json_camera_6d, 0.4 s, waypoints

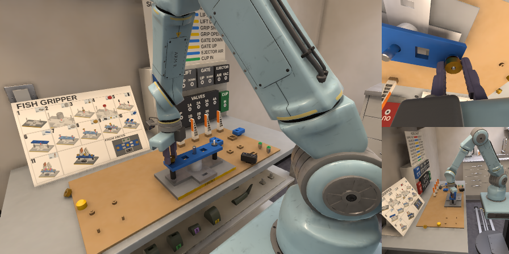R -55 87 613, 6 93 37, -45 36 -82, 25. Base. Camera 410, -6 -93 -37
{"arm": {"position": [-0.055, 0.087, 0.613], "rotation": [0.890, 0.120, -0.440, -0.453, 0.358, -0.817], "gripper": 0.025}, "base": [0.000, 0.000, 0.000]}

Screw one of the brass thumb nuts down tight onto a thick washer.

{"arm": {"position": [-0.050, 0.087, 0.609], "rotation": [0.509, 0.291, -0.810, -0.859, 0.238, -0.454], "gripper": 0.040}, "base": [0.000, 0.000, 0.000]}
